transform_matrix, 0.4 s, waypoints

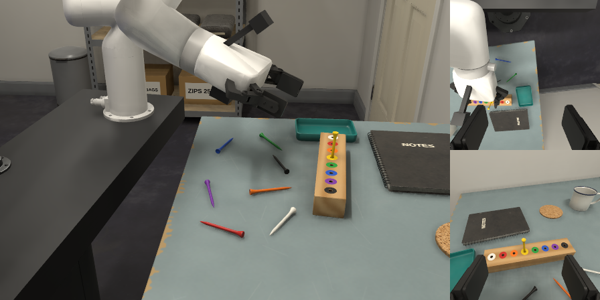R 477 27 130, 93 -16 -34, -17 -98 0, 89. L 350 175 324, 0 0 -100, 0 100 0, 89. Camera 541 -700 405, -20 87 -46, 98 22 0
right matrix: 0.335 -0.174 0.926 0.477 -0.060 -0.985 -0.163 0.027 0.940 -0.001 -0.340 0.130; gripper: 0.089
left matrix: -1.000 -0.001 0.000 0.350 -0.001 1.000 0.000 0.175 0.000 0.000 -1.000 0.324; gripper: 0.089

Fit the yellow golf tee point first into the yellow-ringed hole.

done
